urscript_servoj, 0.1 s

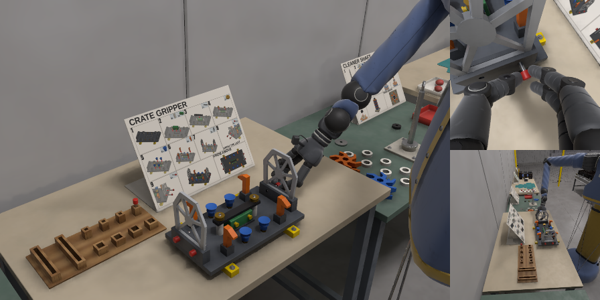R joints 86 89 -139 125 -3 -15 155, 502 -434 62, 52 36 -78, 56 -83 -1, 9, tips 0 -15 177, 15 14 179, -15 20 178. Torso joints 906. Base. Camera 273 826 919, 27 -82 -50, -95 -32 1
servoj([1.4989, 1.5500, -2.4251, 2.1793, -0.0479, -0.2548, 2.7062])
rq_move(239)
set_thumb([0.000, -0.015, 0.177])
set_index([0.015, 0.014, 0.179])
set_middle([-0.015, 0.020, 0.178])
set_torso([0.906])
set_base([0.000, 0.000, 0.0000])

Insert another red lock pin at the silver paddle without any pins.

servoj([1.4946, 1.5385, -2.4238, 2.1816, -0.0415, -0.2646, 2.7114])
rq_move(255)
set_thumb([0.000, -0.005, 0.173])
set_index([0.015, -0.001, 0.173])
set_middle([-0.015, 0.021, 0.179])
set_base([0.000, 0.000, -0.0001])
